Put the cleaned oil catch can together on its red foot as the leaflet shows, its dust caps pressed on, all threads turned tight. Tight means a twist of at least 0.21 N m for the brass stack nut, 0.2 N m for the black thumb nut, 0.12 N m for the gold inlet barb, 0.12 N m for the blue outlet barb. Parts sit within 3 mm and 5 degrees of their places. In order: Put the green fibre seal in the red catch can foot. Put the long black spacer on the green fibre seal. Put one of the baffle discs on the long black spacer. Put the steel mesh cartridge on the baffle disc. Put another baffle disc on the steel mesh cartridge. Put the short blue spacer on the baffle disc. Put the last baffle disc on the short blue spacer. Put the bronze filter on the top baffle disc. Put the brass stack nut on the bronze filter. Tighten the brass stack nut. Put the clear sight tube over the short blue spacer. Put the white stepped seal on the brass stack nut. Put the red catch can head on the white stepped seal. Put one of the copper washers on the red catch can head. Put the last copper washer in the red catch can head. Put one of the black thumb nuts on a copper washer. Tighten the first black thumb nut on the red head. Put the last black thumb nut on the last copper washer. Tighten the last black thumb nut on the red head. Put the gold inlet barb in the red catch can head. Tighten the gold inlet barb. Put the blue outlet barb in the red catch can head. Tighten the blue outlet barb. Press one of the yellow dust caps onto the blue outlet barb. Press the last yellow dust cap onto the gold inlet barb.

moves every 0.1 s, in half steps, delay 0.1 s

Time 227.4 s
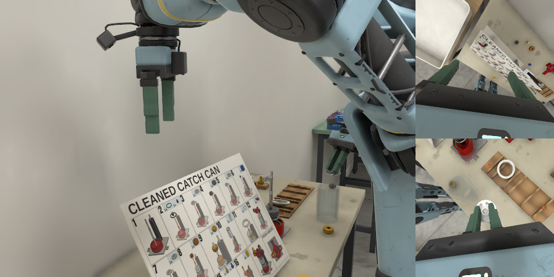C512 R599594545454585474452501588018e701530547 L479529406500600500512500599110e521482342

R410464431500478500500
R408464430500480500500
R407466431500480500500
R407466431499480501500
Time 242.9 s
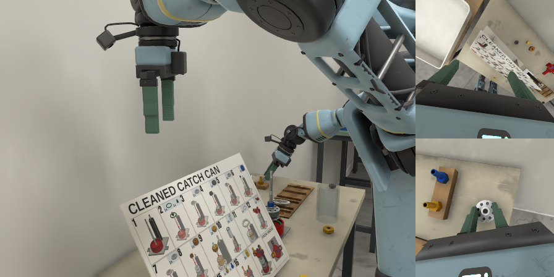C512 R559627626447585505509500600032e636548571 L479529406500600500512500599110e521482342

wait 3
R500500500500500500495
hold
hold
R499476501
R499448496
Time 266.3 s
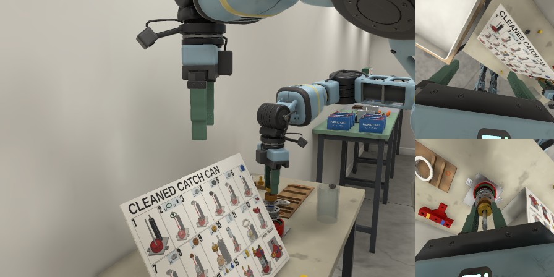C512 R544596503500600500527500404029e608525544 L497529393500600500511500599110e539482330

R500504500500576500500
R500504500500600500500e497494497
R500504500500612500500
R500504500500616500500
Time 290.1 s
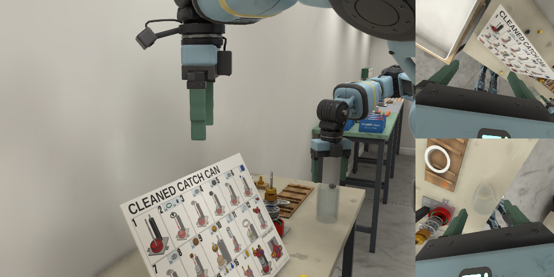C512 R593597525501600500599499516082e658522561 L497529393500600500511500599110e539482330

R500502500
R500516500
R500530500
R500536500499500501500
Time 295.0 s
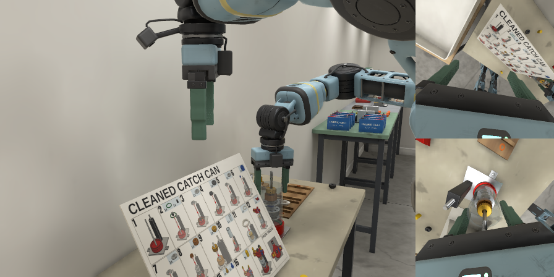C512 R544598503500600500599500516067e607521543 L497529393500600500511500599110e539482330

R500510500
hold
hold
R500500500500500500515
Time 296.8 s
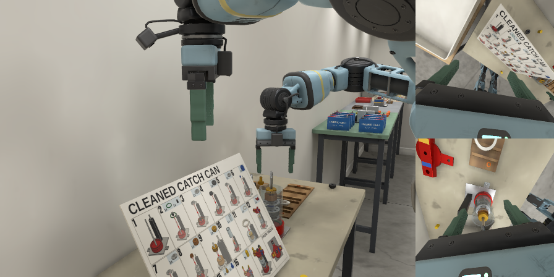C512 R550588519500600493600499491082e620517551 L497529393500600500511500599110e539482330

R533546593489544503500
R533546596489544503500
R530548593490542504500e552524517
R523560577493534504500
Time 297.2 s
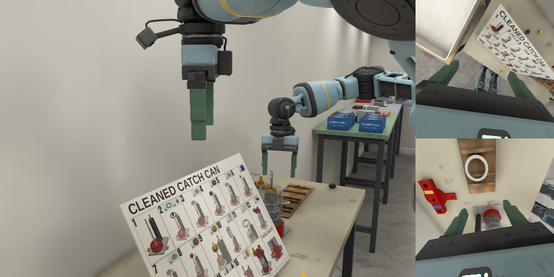C512 R557597539496599485591498459079e634524558 L497529393500600500511500599110e539482330

R518570557494526503500
R509568530496514501500
R501550510
R500526500
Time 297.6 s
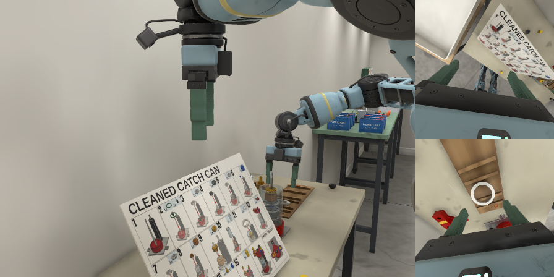C512 R561610552491598482582497443079e639530559 L497529393500600500511500599110e539482330

hold
R500500500
hold
R500502500
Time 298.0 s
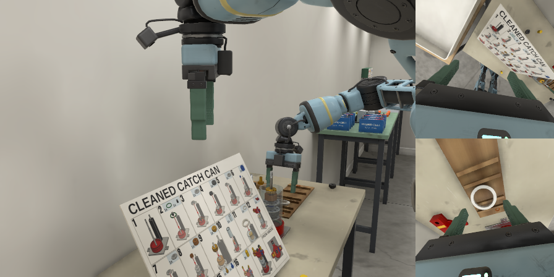C512 R561614552490598481582497443079e638532559 L497529393500600500512500599110e539482330

R500516500
R499530499
R499538499503502500500
R499536499
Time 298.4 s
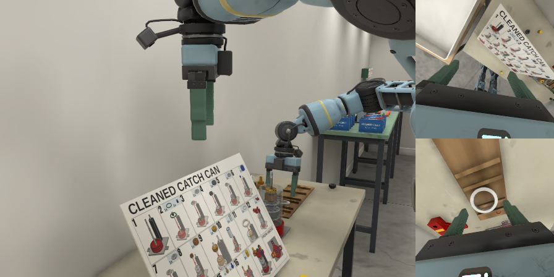C512 R560619552490598482582497442079e637534559 L497529393500600500511500599110e539482330

R500532500500500500500
R500524500
R500512500
R500504500
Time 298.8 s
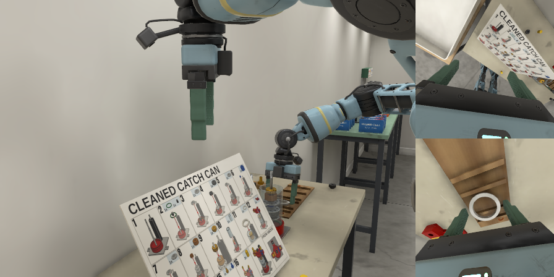C512 R560625552490598482581497442079e636537558 L497529393500600500511500599110e539482330

R500500500
R500500500500500500484
hold
hold
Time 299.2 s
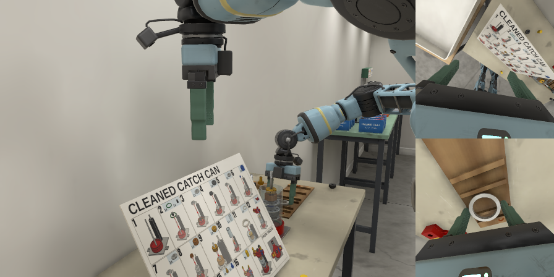C512 R560625552490598482581498442067e635537558 L497529393500600500511500599110e539482330

hold
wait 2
R499474496500498500500
R497446489503496500500
R488426464504484499500
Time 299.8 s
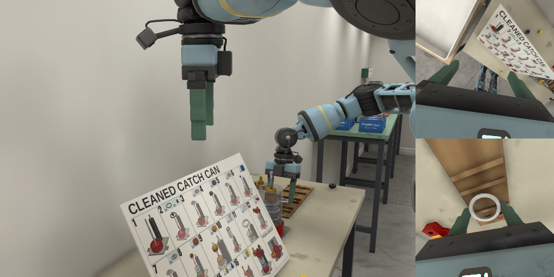C512 R560621551490598482582498443067e636536558 L497529393500600500511500599110e539482330

R481420436507470496500e476454495
R474414420509464495500e462448489
R473414419509464495500e458450485
R473412419509464497500
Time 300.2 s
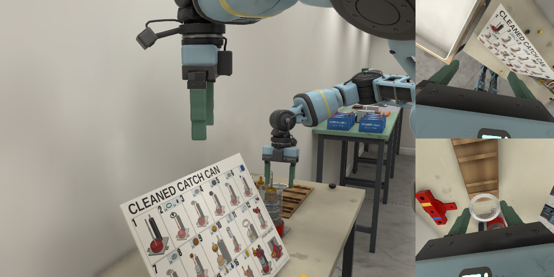C512 R556604538496599487592498461067e632527557 L497529393500600500511500599110e539482330

R473414419509462497500
R474414420510462499500
R471414420510462499500
R471412420508462500500
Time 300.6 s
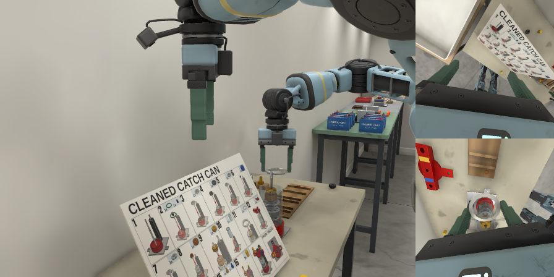C512 R550585521500600493599499488067e623517553 L497529393500600500512500599110e539482330

R472422421508464500500
R475466433508470500500
R482516449506476500500
R489560471503486500500e472518485
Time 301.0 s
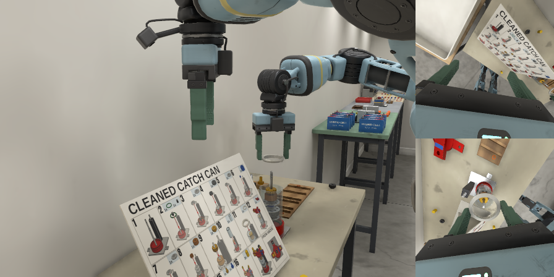C512 R545574505501600500599499513067e612509545 L497529393500600500511500599110e539482330

R495578491
R500576500
R501560501
R500532500
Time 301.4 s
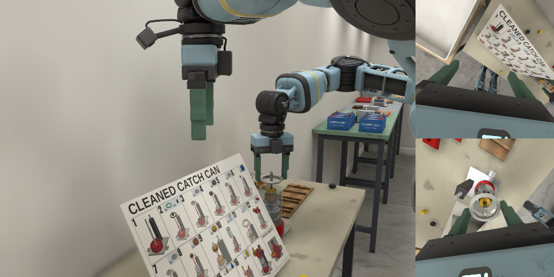C512 R544589503501600501599499516067e607514543 L497529393500600500512500599110e539482330

R500510500
hold
hold
R500502500
R500506500
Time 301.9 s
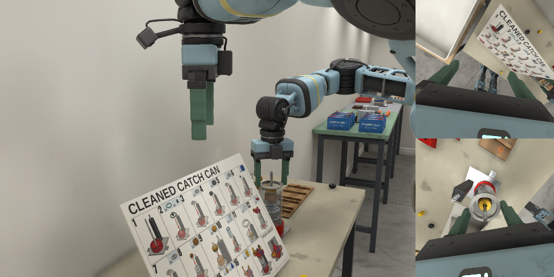C512 R544591503501600501599499516067e607517543 L497529393500600500511500599110e539482330

R500512500
R500514500
hold
hold
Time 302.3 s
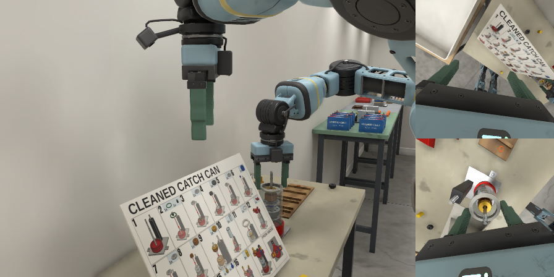C512 R544594503501600501599499516067e607518543 L497529393500600500511500599110e539482330

R501502501
hold
R500502500500500500512
hold
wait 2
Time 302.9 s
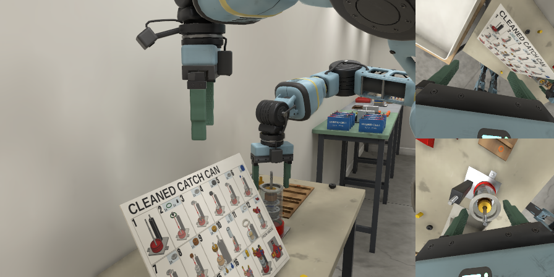C512 R544594503501600501599499516079e607518543 L497529393500600500511500599110e539482330

hold
hold
R500476500
R500450500
R500422500
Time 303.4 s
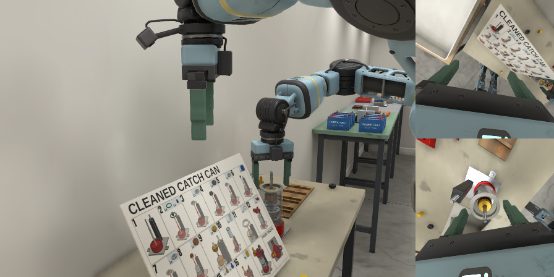C512 R544592503501600501599499516079e607517543 L497529393500600500512500599110e539482330

R500408500
R500418500
R500444500
R500472500
